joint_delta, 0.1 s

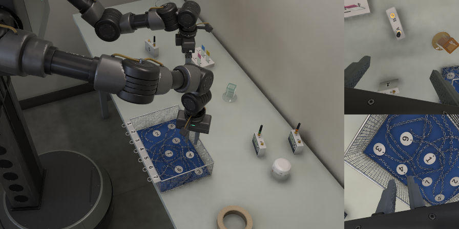R joints 83 18 -116 61 -62 7 63, 612 -237 880, -1 0 -100, -96 28 1, 21. L joints 41 -10 -6 70 -11 -112 21, 628 124 946, 0 0 -100, 0 -100 0, 110. Torso joints 845. Base. Camera 435 -1095 1956, 8 67 -74, 100 -9 3

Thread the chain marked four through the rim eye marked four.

R455484509443517490538487 B500500500
